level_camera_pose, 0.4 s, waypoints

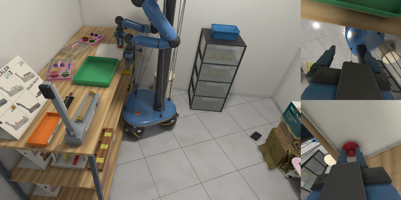R -239 854 1810, 0 100 0, -94 0 35, 30. L -119 838 1400, 0 100 0, 10 0 100, 94. Base. Camera 890, 4 65 76, 100 -6 0
R440714702500600500406500535030 L470710600500600500510500600094 B500500500

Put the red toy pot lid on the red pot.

R440716702499600500406500535009
